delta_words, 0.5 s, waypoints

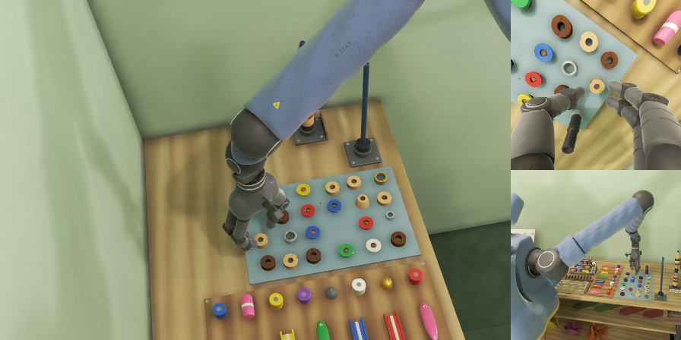R -116 1168 710, -1 100 -1, -81 -1 -59, 38, tips 0 -31 176, 15 30 178, -15 29 178. Base. Camera 1220, -9 80 60, 99 11 0

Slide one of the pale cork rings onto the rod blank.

R right 1 down 33 open 1t500501500i500500500m500500500 B500500500
